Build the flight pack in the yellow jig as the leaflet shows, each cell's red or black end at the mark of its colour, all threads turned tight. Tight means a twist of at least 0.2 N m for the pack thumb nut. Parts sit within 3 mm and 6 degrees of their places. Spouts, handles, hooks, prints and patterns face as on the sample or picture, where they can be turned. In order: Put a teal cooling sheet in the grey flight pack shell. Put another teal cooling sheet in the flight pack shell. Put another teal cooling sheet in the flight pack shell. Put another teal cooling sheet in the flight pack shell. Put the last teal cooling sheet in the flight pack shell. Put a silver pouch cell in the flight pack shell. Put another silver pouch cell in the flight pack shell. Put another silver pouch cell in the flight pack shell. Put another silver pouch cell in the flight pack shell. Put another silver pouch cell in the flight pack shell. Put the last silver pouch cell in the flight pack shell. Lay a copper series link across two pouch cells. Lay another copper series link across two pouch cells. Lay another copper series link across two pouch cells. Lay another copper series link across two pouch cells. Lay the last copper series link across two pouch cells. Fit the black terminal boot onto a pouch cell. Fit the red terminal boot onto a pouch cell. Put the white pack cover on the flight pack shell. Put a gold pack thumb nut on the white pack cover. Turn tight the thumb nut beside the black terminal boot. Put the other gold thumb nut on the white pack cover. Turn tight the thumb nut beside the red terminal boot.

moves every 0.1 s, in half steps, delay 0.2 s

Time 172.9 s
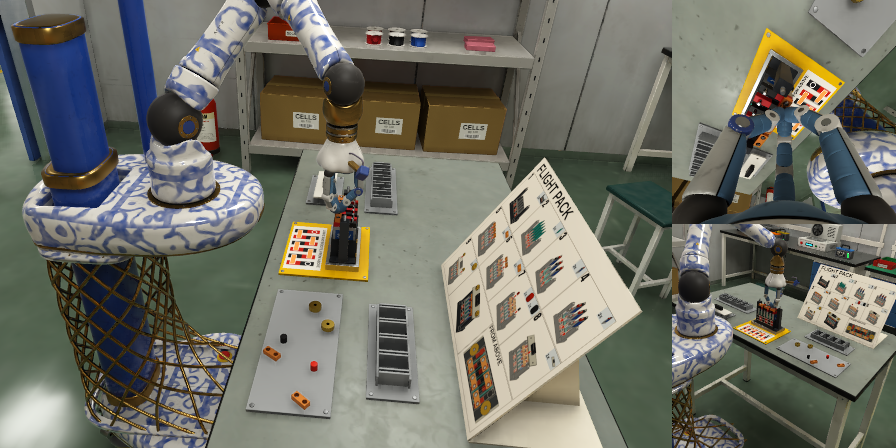C532 R505633476500600500400500506000t500493646i506503645m494504645e463539537

hold
hold
hold
R498486489500498500500t500497500i503502500m497501500
R496472476500494500500t500494500i506503500m495503500
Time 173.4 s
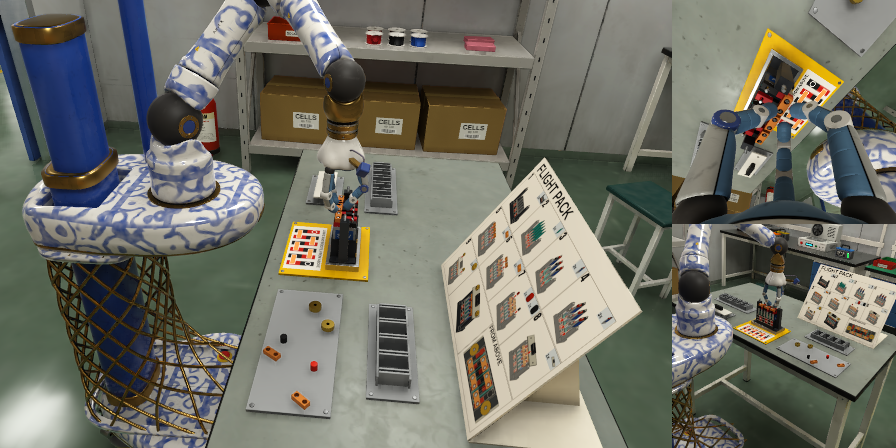C532 R505632476500600500400500506018t500483646i514508646m485509647e463539538

R492472447500486500500m495503500
R489484419500480500500
R485498402500476500500
R486508397500474500500
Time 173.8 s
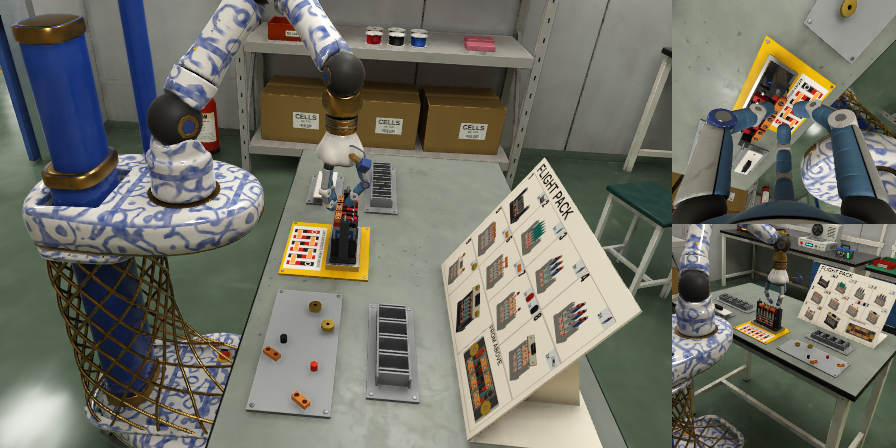C532 R504628471500600500400500501027t500478646i519510646m482511647e463537534

R485516395500472500500
R485522395498472499500
R484524396498472499500e537522421
R483526398498474499500
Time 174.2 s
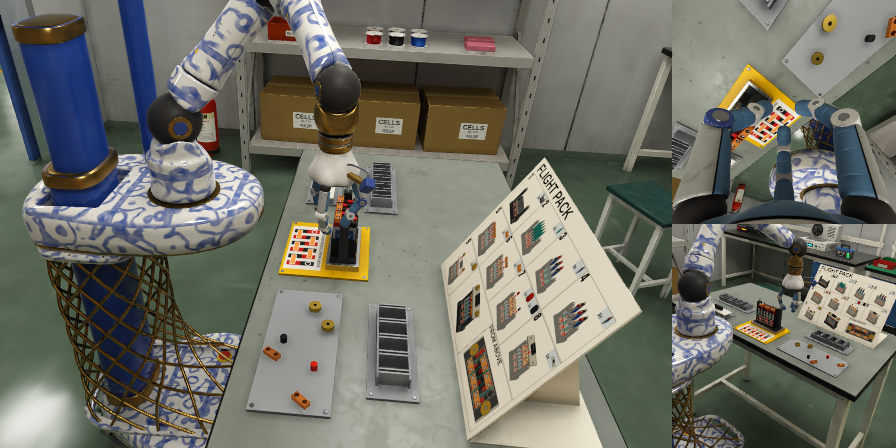C532 R502629450499600501401500483030t500477646i520511647m480512647e470536517

R486530397498474499500
R486530397498474499500
R485532399498474499500
R484536401498474499500
